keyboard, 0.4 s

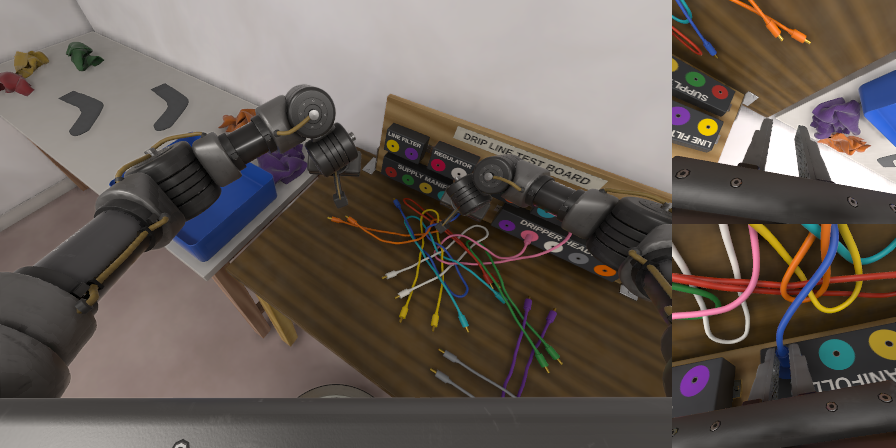R 364 655 524, 33 83 46, -82 1 57, 14. L 2 505 527, 4 80 59, -100 0 7, 28. Base. Head 0 54. Camera 724, 0 81 59, 100 0 0

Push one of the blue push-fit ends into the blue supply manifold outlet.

R> d6 w7 i1 x13
